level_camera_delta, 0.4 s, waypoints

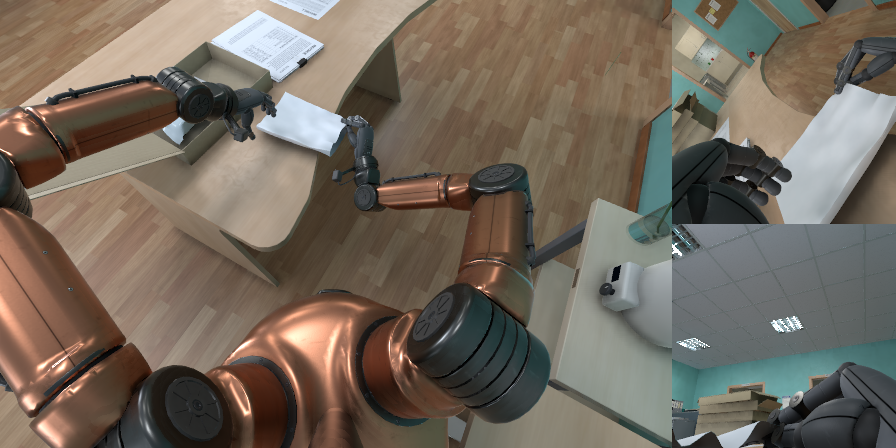R 24 622 604, -57 17 80, 47 -73 49, 0, tips 9 40 104, 18 42 105, 3 44 106, -10 38 102. L -170 541 524, 7 99 12, -54 14 -83, 60, tips 12 -3 104, 18 -76 105, 3 -75 105, -11 -76 102. Camera 1401, 0 90 44, 100 0 0

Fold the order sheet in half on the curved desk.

R501499500474507536501t510541473i497476487m501487492r500500500 L500500500500500500499t500500500i500500500m500499500r500500500
